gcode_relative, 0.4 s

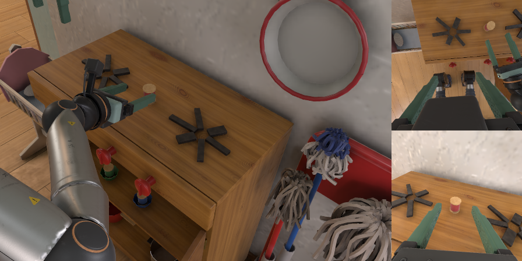R 474 -207 766, 90 21 -39, 24 -97 1, 64. L 408 -47 929, 0 0 -100, 0 -100 0, 80. Camera 58 -686 1283, 57 42 -71, 64 -77 6

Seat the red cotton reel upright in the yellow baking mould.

T1 G91 G1 X38.3 Y13.3 Z-21.6
